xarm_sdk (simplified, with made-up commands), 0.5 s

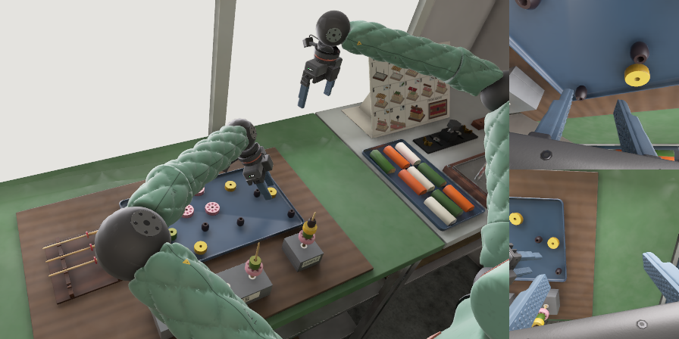R 762 -338 1197, 0 0 -100, 0 -100 0, 110. L 712 -140 972, -40 -31 -86, 62 -78 -1, 49. Base. Camera 208 533 1809, 48 -56 -67, -68 -72 12
right.set_servo_cartesian([762.4, -337.8, 1197.2, -180.0, 0.1, 0.0])
right.set_gripper_position(850)
left.set_servo_cartesian([712.4, -139.9, 972.5, -179.6, 30.2, 38.7])
left.set_gripper_position(380)
base.move(0.0, 0.0, 0.0)

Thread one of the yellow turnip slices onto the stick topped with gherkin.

right.set_servo_cartesian([762.5, -337.5, 1197.1, -180.0, 0.1, 0.0])
left.set_servo_cartesian([740.3, -193.2, 942.1, -179.9, 30.1, 38.7])
